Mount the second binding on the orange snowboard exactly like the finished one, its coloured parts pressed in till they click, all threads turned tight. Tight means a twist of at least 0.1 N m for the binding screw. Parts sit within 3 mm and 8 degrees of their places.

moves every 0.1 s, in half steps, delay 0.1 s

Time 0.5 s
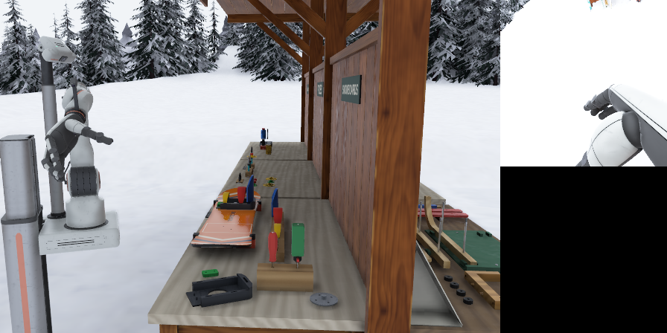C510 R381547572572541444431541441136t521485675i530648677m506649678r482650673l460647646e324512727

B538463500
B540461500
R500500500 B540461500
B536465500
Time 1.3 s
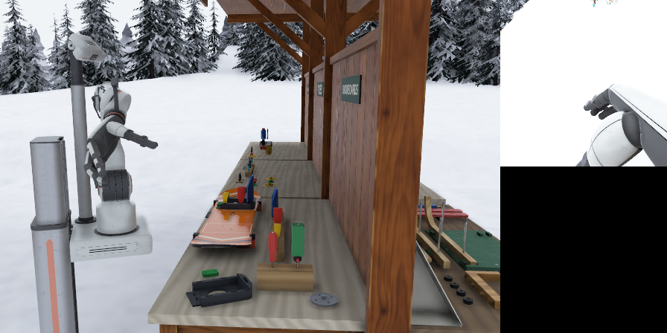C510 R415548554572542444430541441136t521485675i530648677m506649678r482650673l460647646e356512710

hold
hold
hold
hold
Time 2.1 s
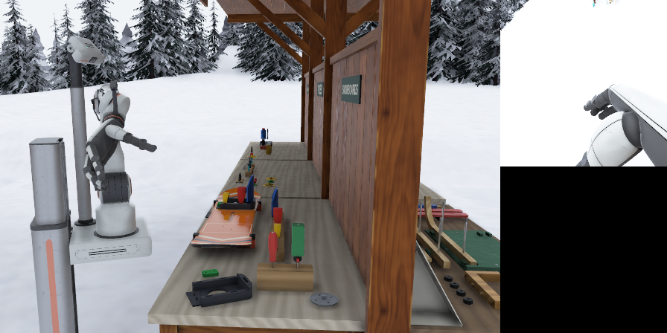C510 R414552555572541444430541441136t521484675i530648677m506649678r482650673l460647646e356516710

R502552500e500542500
R502542500e500542500
R500540502e500542500
R500538502e500542500
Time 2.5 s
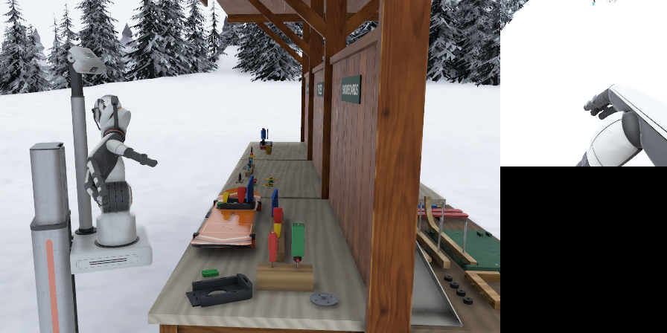C510 R414563555572541444431541441136t521484675i530648677m506649678r482650673l460647646e356526710

R500526500e500540500
hold
hold
hold
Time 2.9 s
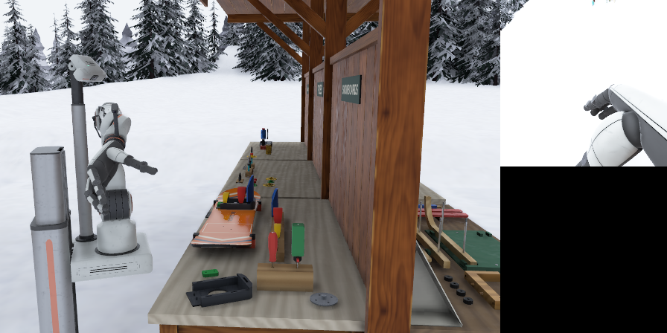C510 R414566555572541444431541441136t521484675i530648677m506649678r482650673l460647646e356531710

hold
hold
R509510506503494504500
R521522512508486509500
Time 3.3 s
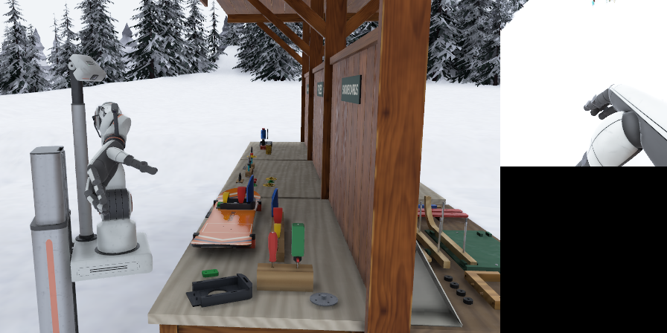C510 R414566555572542445431541441136t521484675i530648677m506649678r482650673l460647646e356531710

R530534518513480514500
R535540523514476518500
R540546524514472520500
R542546524514472520500
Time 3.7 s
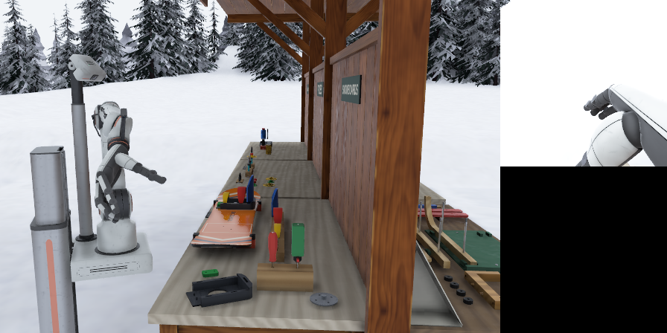C510 R421575560574554460436539434136t521484675i530648677m506649678r482650673l460647646e356529708

R542546524513472522500
R542546526513472522500
R542546526511472522500
R544546524509470523500
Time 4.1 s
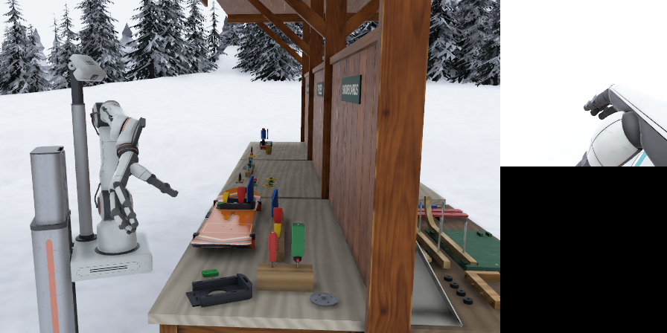C510 R431588568569571484446536424136t521484675i530648677m506649678r482650673l460647646e357526699

R544546526509470523500
R544548526509472523500
R544546526507474523500
R546548527505472525500
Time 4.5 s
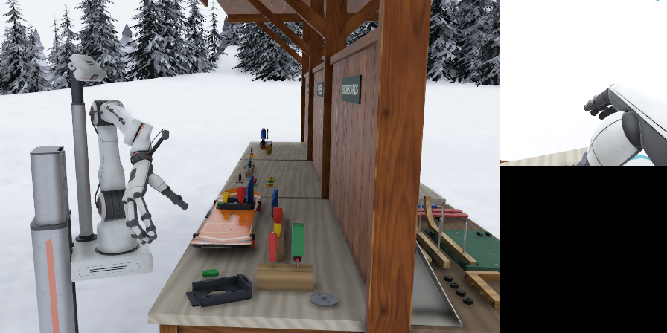C510 R440599574556583503457531415136t521484675i530648677m506649678r482650673l460647646e359524689

R545546528503472524500
R545546528501472524500
R547548529501472524500
R547548529501472522500
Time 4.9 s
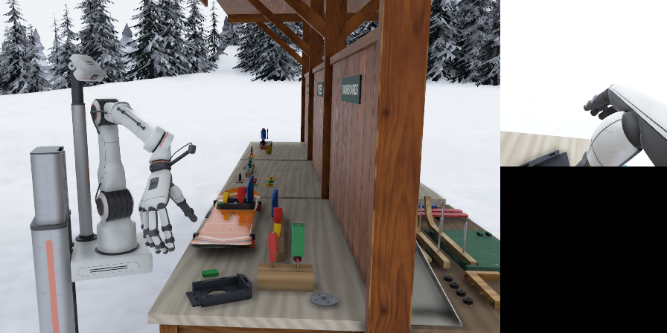C510 R449610581536592514470525408136t521484675i530648677m506649678r482650673l460647646e364523680

R547548531499472523500
R545548531497472523500
R545548531494472522500
R546550533494472522500
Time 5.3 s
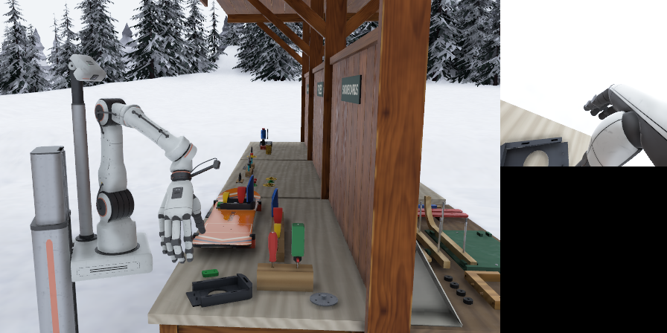C510 R458621587515597517486519403136t521484675i530648677m506649678r482650673l460647646e372523673

R546550533492472522500
R546550533492472522500
R546550535490472522500
R546552533490472520500
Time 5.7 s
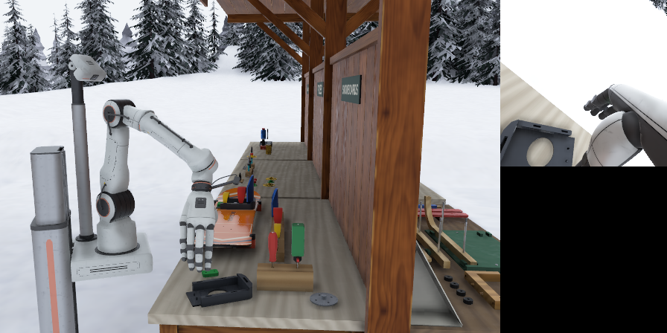C510 R467632594494599511505511401136t521484675i530648677m506649678r482650673l460647646e382524667

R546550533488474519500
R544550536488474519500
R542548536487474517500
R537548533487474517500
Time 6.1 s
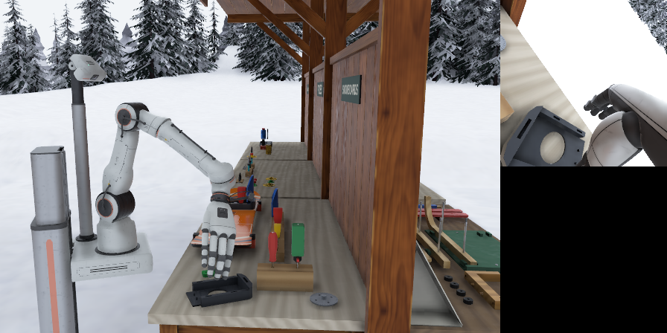C510 R476644601477597499523504403136t521484675i530648677m506649678r482650673l460647646e395527665

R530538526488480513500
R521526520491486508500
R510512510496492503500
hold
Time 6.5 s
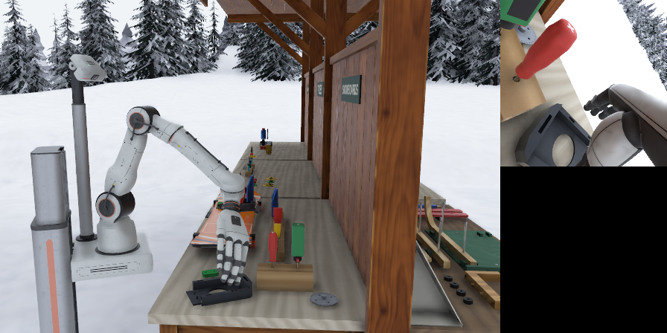C510 R481650605470595489534500406136t521484675i530648677m506649678r482650673l460647646e401529666

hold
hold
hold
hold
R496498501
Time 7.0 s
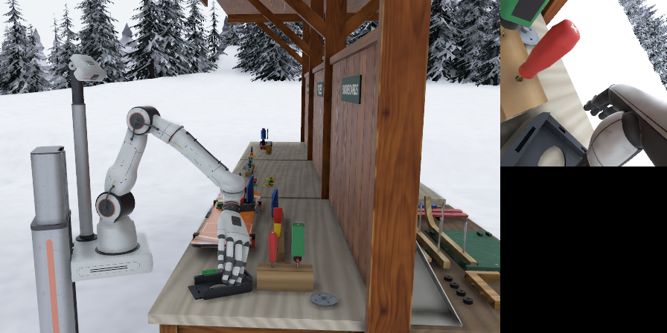C510 R481650605471595489534500406136t521484675i530648677m506649678r482650673l460647646e401529666

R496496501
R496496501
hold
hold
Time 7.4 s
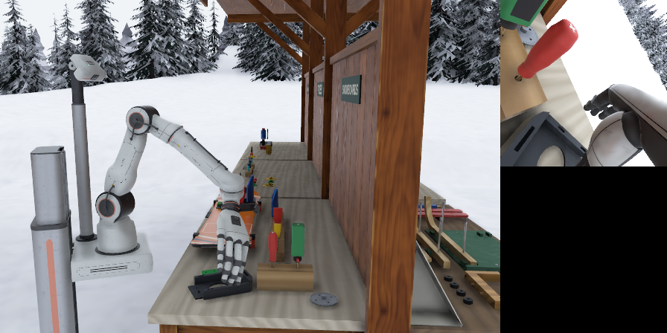C510 R481649605471595489534500406136t521484675i530648677m506649678r482650673l460647646e401529666

hold
R502502518
R504504540500498500500
R504508558500496500500
R505512562500496500500
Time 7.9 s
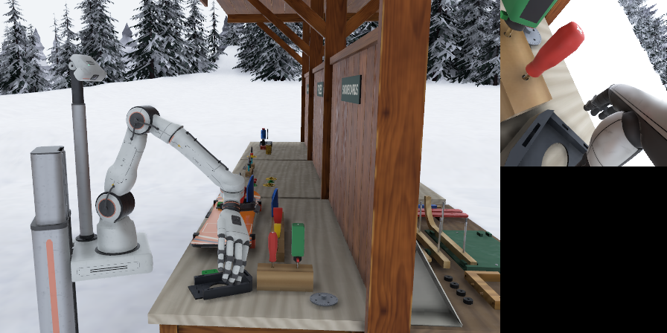C510 R481650610471595489535500406136t521484675i530649677m506649678r482650673l460647646e401529668

R496530540
R488546509
R482550493
R484542493
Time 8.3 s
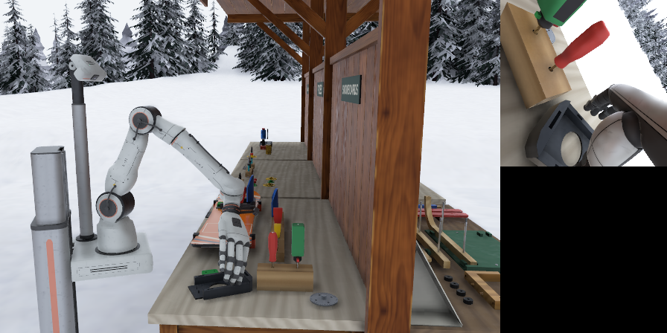C510 R480658617471595488537500407136t521484675i530649677m506649678r482650673l460647646e404530668

R489530496
R491520498
R494510499
R498502500
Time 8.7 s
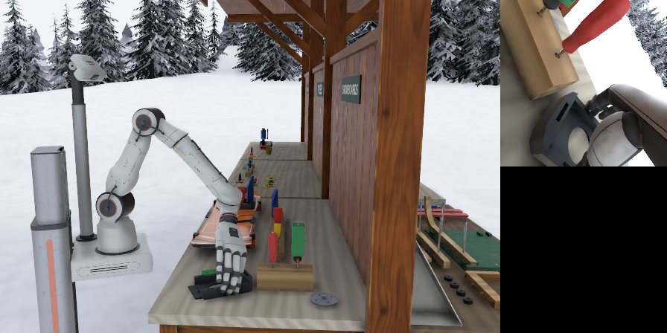C510 R478664616471595489537500407136t521484675i530649677m506649678r482650673l460647646e406531668

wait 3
Rt500502501m500497500r500497500l500498501
Rt500508501m500492500r500492500l500494503
Rt500511501m500488500r500488500l500492504
Rt500512501m500488500r500488500
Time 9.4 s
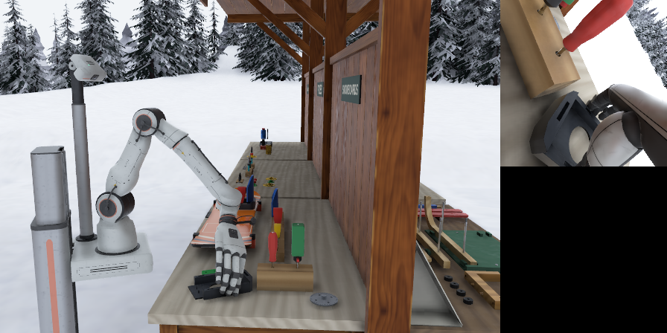C510 R478664616471595489537500407135t522490676i530649677m506644678r482644673l460643648e406531668

Rt500503501i500497501m500501500r500499500l500499501
R500498500t499510502i500492502m500502500r500503500
Rt499518503i500489503m500500501l500502499
Rt500520503m500497500r500499500
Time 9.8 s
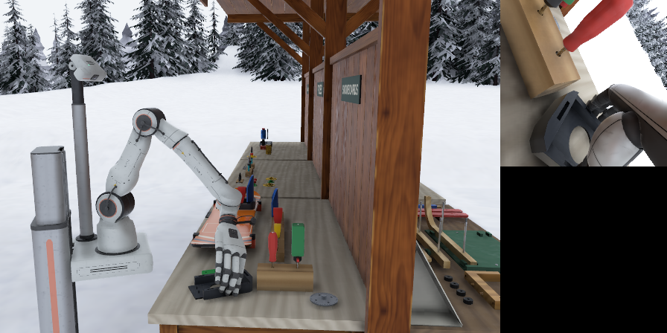C510 R478664616471595489537500407129t521494677i530646678m506641678r482641673l460641649e406531668

R498496500t501520502i499489503m500493500r500497501l500499500
R498478500l500498501
R498460502
R495446513500502498500r500498500
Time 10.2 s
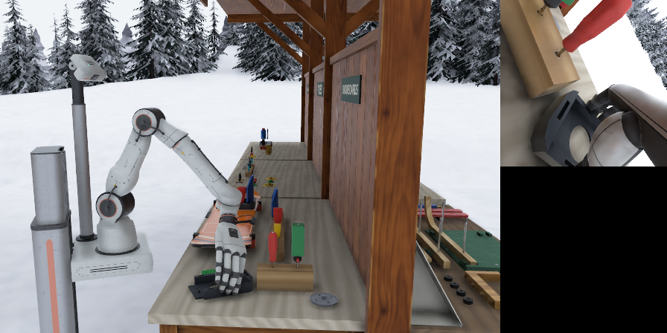C510 R478663616471595489537500407126t522496677i530646678m506641678r482641673l460640649e405531668

R490440529500504500500
R482434553502508500500
R480432572502510502500
R481438584500510502500
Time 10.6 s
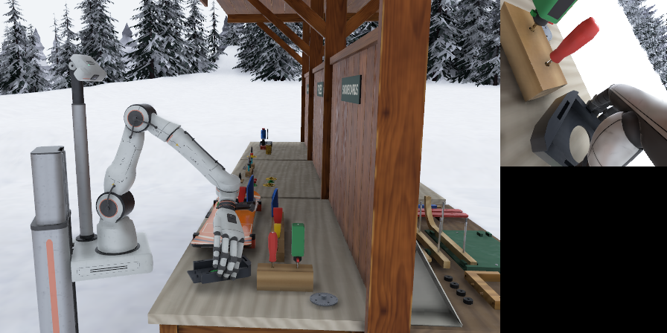C510 R476649625472595490532500405126t522496677i530646678m505641678r482641673l460639650e393526673

R485446593502512502500
R486456599502512502500
R489462602503510504500
R493472606505510503500
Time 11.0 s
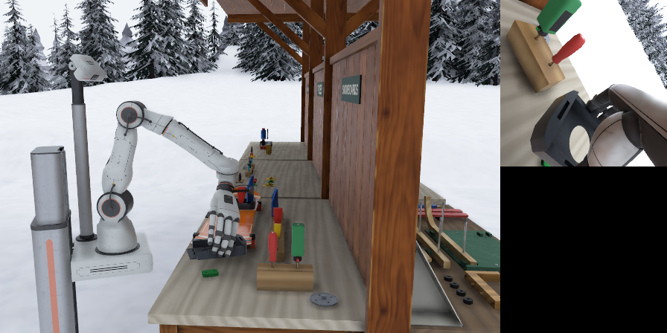C510 R473639642471595492526499403126t522496677i530646678m505641678r482641673l460639650e388525676

R496478607504512501500
R498486607502512502500
R502490608503510504500
R502496608505510503500
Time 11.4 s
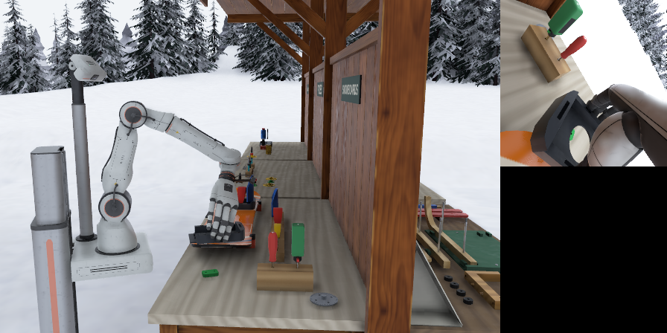C510 R472634669470595495517500401126t522496677i530646678m505641678r482641673l460639650e391526682

R502500610504510501500
R504504607502510502500
R506508609502510502500t499519502i500489503r500497500
R508512609504510501500
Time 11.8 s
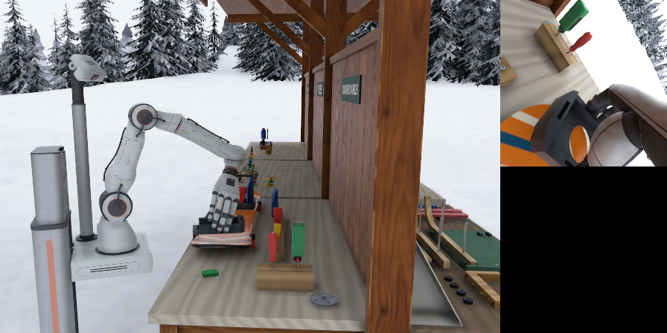C510 R472634690469595497510500401126t522496677i530646678m505641678r482641673l460639650e397528687

R508514607504510499500
R508518609502510500500
R508520609502510500500
R509522604502508500500
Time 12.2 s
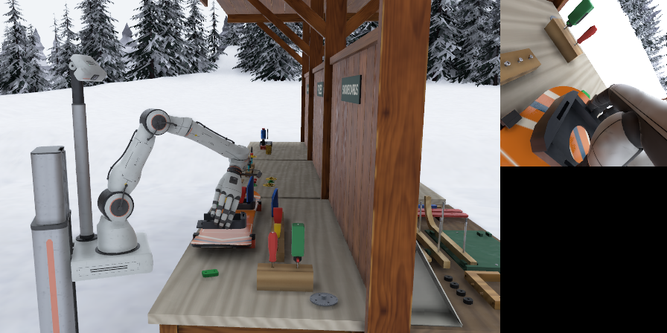C510 R474637714469595499503500400126t522495677i530646678m505640678r482640672l460639650e406534698

R507526605502508500500
R507528603502510502500
R507528593502508500500
R506524576502506500500
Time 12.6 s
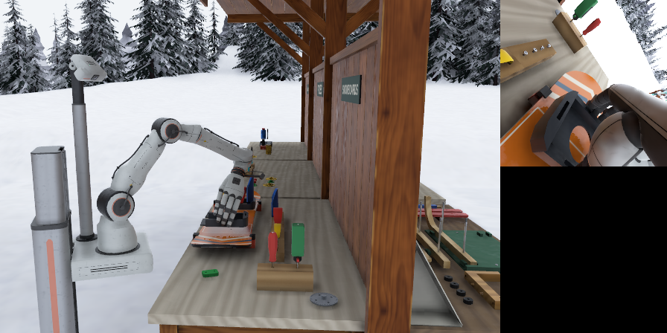C510 R476643736469595500497499400126t522495677i530646678m505640678r482640672l460639650e415544711

R504516550504504499500
R503508524
R501500506
hold
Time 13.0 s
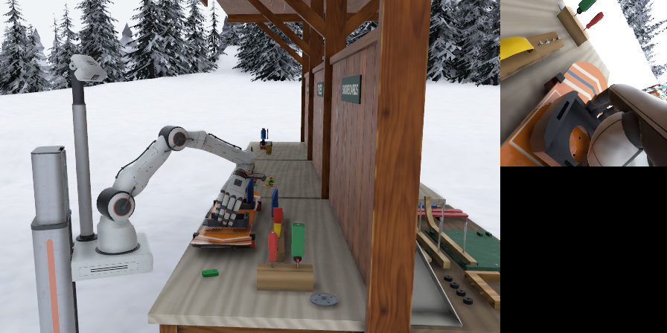C510 R477647749469595502493499400126t522495677i530646678m505640678r482640672l460639650e419552718

hold
hold
hold
R499498496
Rr501496501
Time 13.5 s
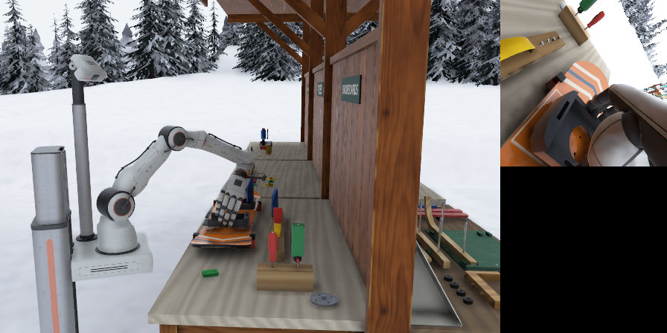C510 R477647749469595502493500400126t522495677i530646678m505640678r482640672l460639650e419552718

R499496496
R499496496
hold
hold
R503506493500502500500
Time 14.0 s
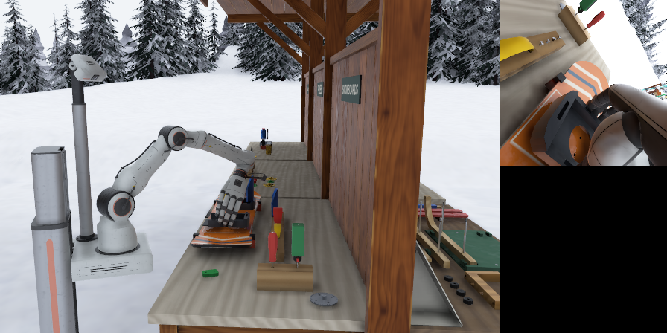C510 R477647749469595502493500400126t522495677i530646678m506640678r483640673l460639650e419551718

R508514490
R508516490
R503512493
R499512496
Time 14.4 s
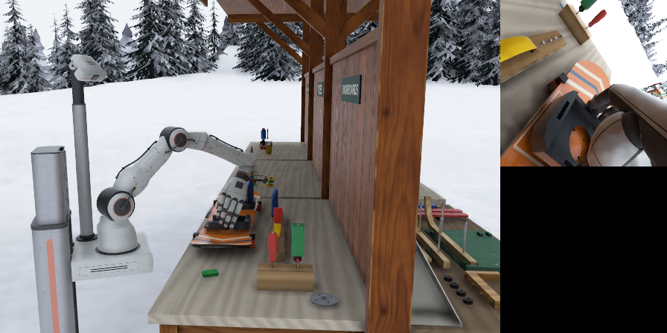C510 R479650748469595503492500400126t522495677i530646678m506640678r483640673l460639650e420553718

R500510498
hold
Ri499490503r500497501
hold
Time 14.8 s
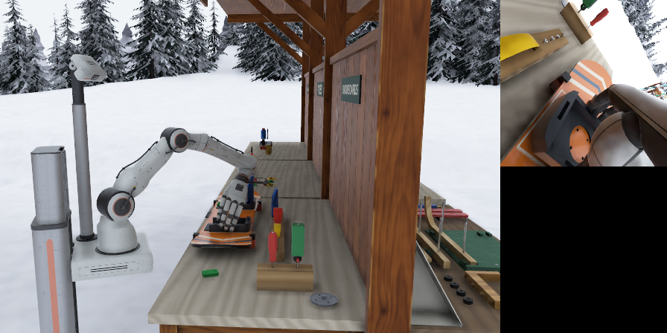C510 R479652747469595503493500400127t521495677i530647677m506640678r482640673l460639650e421553718

hold
R499500496t500514502i500491503m500496501r500499500
Rt500505501i500497501m500499500
Rt500501500i500501500m500501500r500501500
R498500498t500500501m500502500r500502500l500501499
Rt500500501m500503500r500503500l500502499
Rt501499501m500503500r500503500l500503499
Rt501496499m500507499r500506500l500504498
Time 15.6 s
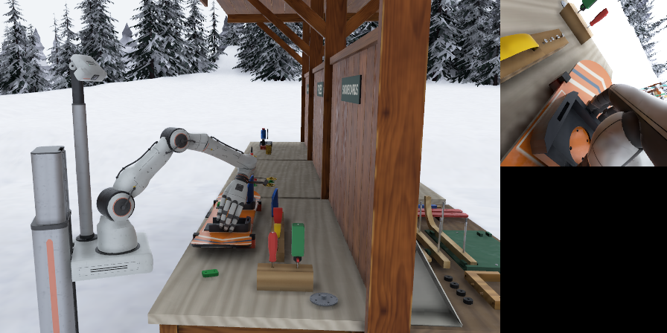C510 R479652747469595502493500400133t520490677i529648677m505642678r482642673l460640650e421553718

Rt502495499m500505500r500506500l500504498
Rt501496499l500504498
Ri501500500
R500496498t501499500l500503499
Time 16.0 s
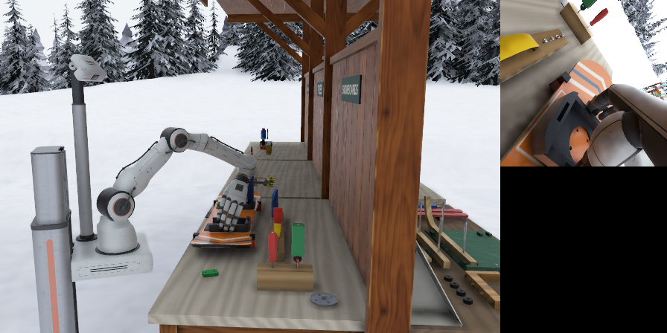C510 R479652747469595502493500400136t521484675i529648677m505648678r482649673l460645647e421553718

R506480499t500501500i501502499
R512458498
R511440496i500503499
R509436496
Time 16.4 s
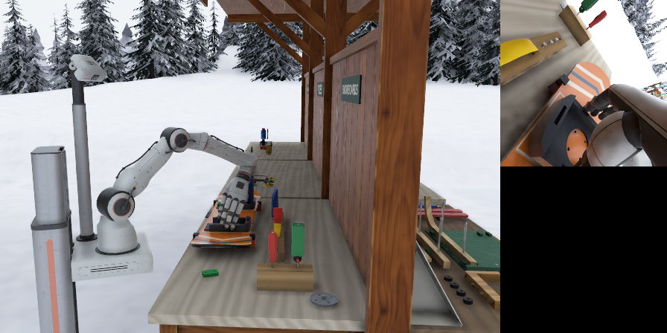C510 R480646747469595503492500400136t522485675i530644678m505648678r482649673l460645647e420552717

R505442497
R504454497
R502474498
Ri499500500
